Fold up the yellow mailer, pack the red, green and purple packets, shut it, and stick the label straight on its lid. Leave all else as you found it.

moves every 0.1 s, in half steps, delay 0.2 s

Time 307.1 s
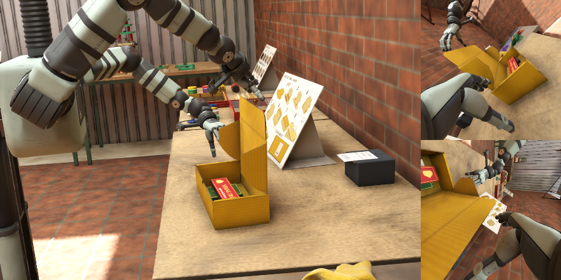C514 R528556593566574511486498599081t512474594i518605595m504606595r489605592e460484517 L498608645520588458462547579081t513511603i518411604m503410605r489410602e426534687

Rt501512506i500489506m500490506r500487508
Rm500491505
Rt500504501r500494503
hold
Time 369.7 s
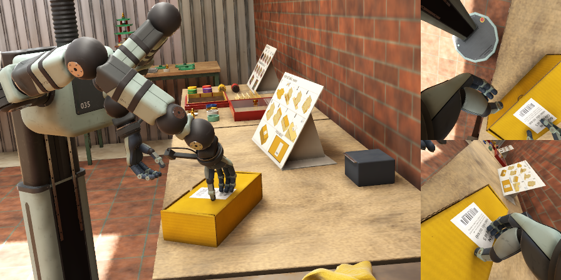C514 R498609555501600501544499590042t514511604i518566605m503565605r489566602e432519531 L458598577578552464549415481017t513475605i518446606m504446605r489446602e468503607

hold
R501500499t497496500i500505500m500507502r500504500 L502490509t500502500i500498500m500498500r500498500
R500486500t499492500i500508500m499512501r500508500 L511472525t500506500i500495500m500495500r500494500
R500472503t501490500i500511500m499517500r500510500 L516458539t500509500i500491500m500492500r500491500
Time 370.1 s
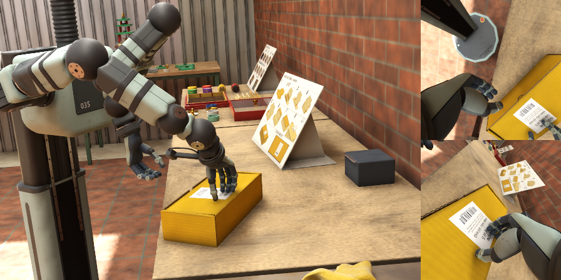C514 R498609555501600501544499590042t511511604i518565605m504565605r489566602e432519531 L458598577578552464549415481017t513475605i518446606m504446605r489446602e468503607

R500464506t502490500i500511500m500512499r500511500 L517454546t500511500i500490500m500490500r500490500
R485462498500506500500t502490500i500511500m500508499r500511500 L512462537t500511500i500489500m500489500r500490500
R454460482501516499500t502490499i500508500m500506499r500511500 L505482520t500511500i500489500m500489500r500489500
R432458470503522497500t501492499i500508499m500507500 Lt500511500i500489500m500489500r500489500
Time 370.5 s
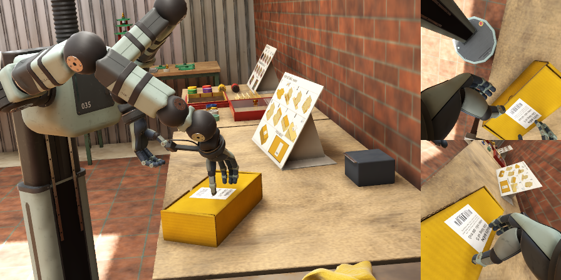C514 R498603555501600500545499590068t511499605i518579605m503582606r489579602e431515531 L462590585578552464549415481037t513485605i518436606m504436606r489435602e471496615

R425460468503524497500r500506500 Lt500512500i500489500m500489500r500489500
R425460468504526499500i500503499 Lt500512500i500489500m500489500r500490500
R428460471504526499500 Lt500511499i500491500m500489500r500491500
R428458471503526497500 Lt500509498i500492498m500490499r500491500
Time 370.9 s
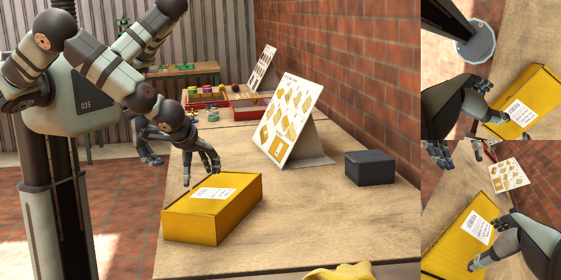C514 R484594548503600502559497581081t513490603i518588604m503590605r489589602e419503525 L462588586578552464548415481066t513500605i518421606m503422606r489421602e472494617

R428460471503524497500
R428460471503524497500e407470481 Lm500497500r500496500
R428460471503526497500
R443468479501520499500
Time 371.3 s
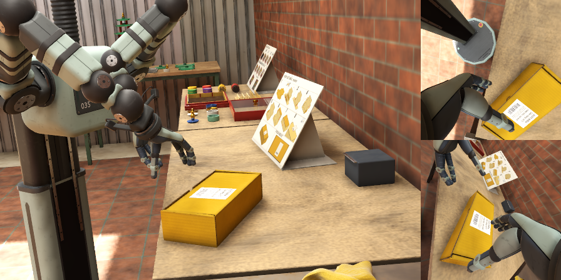C514 R468585541506600504574493567081t513490603i518589604m503590605r489590602e400492520 L462588587578552464549415481081t513510603i518414605m503411605r489411602e472494617

R471484491
hold
L503500503
R503498503
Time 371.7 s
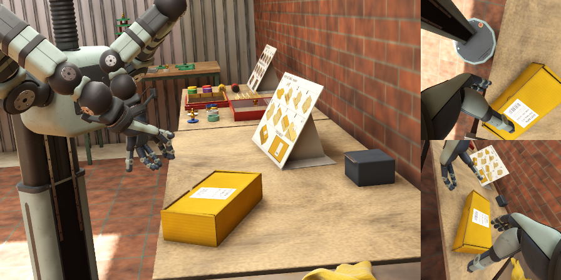C514 R458580536508600505581491558081t513490603i518589604m503590605r489590602e384488518 L462588586578552464548414481081t512511603i518413605m503410606r489410602e472494617

R500498503500500500500
hold
L496498504
R500498503
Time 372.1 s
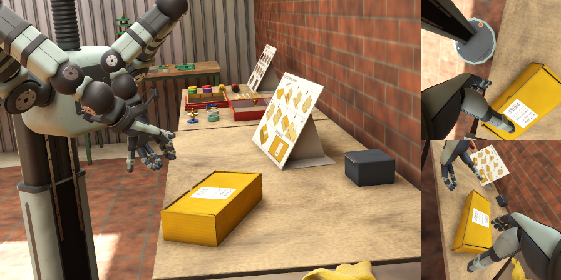C514 R459580536507600505581491558081t513490603i518589604m503590605r489590602e384488518 L462588586578552464549415481081t512511603i518413605m503410606r489410602e472494617

hold
hold
hold
hold
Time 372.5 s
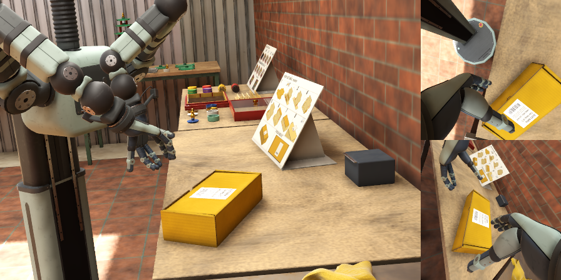C514 R459580536507600505581491558081t513490603i518589604m503590605r489590602e384488518 L462588586578552464548415481081t512511603i518413605m503410606r489410602e472494617

hold
hold
hold
hold
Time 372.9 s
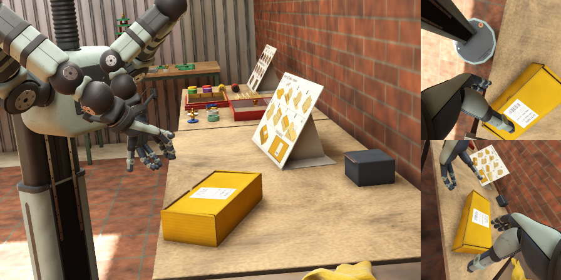C514 R459580536507600505581491558081t513490603i518589604m503590605r489590602e384488518 L462588586578552464548415481081t512511603i518413605m503410606r489410602e472494617

done
